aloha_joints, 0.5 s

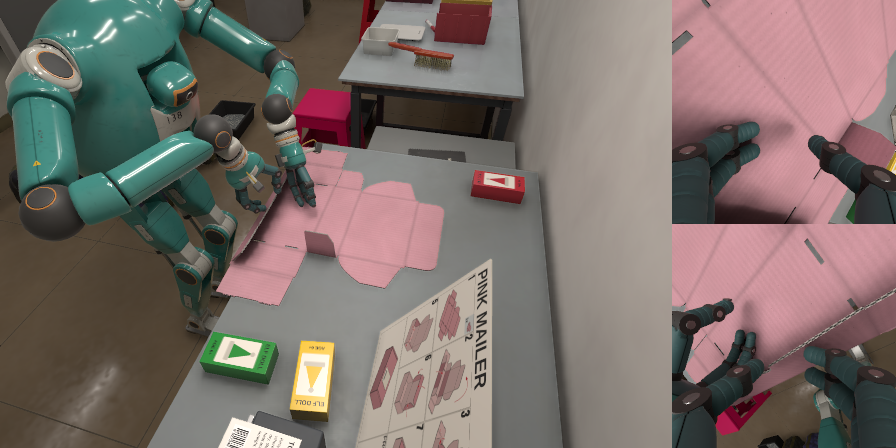R joints 55 64 -45 120 -106 73 9, 437 -159 82, 20 33 -92, -56 -74 -38, 38, tips 0 -28 146, 12 27 146, -12 28 147. L joints 67 21 -58 91 -140 68 30, 514 -98 34, 40 -39 -83, 58 -60 56, 46, tips 0 32 146, 12 -31 147, -12 -31 147. Torso joints 467. Base. Camera 823 -827 726, -22 68 -70, 96 28 -3
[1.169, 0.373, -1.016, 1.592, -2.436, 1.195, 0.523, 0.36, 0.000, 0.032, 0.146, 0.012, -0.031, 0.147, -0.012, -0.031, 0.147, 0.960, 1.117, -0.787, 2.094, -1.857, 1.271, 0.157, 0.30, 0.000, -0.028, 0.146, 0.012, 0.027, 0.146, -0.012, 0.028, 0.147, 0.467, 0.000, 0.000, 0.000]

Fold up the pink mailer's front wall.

[1.144, 0.369, -1.036, 1.579, -2.463, 1.176, 0.530, 0.57, 0.000, 0.032, 0.146, 0.012, -0.053, 0.149, -0.012, -0.060, 0.147, 0.591, 1.402, -0.556, 2.386, -1.887, 0.879, 0.458, 0.20, 0.000, -0.025, 0.145, 0.012, 0.023, 0.147, -0.012, 0.022, 0.146, 0.467, 0.000, 0.000, 0.000]
